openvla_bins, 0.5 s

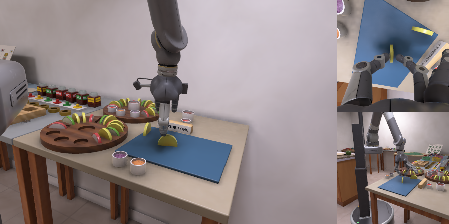R -14 49 703, -6 92 39, 5 -39 92, 16, tips 0 -21 176, 30 124 157, 0 19 178, -30 125 157. Base. Camera 333, 7 -95 -29

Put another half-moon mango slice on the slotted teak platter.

127 149 135 128 128 128 11 128 133 127 128 128 128 128 124 128 128 128 128 128 128 128
